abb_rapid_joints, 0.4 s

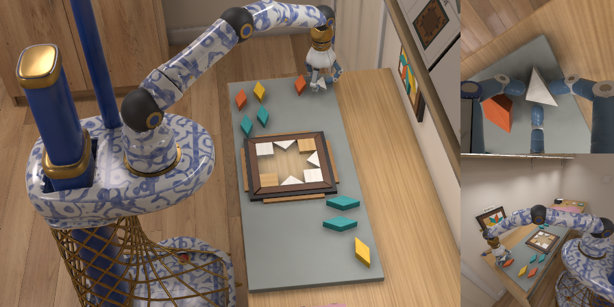R joints -36 66 -6 51 6 64 90, 581 348 828, 0 -1 -100, 52 -86 0, 36, tips 0 -26 132, 23 13 133, -22 13 133. Torso joints 528. Base. Camera 283 -1316 2230, 0 70 -71, 100 -6 -7
MoveAbsJ [-36.4,65.9,-6.1,51.0,6.0,63.6,90.2], vmax, fine, tool0;
g_MoveTo 36.1;
Set_thumb [0.0,-26.1,132.3];
Set_index [22.9,12.7,133.1];
Set_middle [-22.2,13.1,132.9];
Set_torso [528.2];
Set_base [0.0,0.0,0.0];

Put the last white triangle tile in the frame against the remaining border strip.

g_MoveTo 23.3;
Set_thumb [0.0,-20.1,132.3];
Set_index [16.5,9.0,132.8];
Set_middle [-16.3,9.5,132.5];
Set_base [0.0,0.1,0.0];
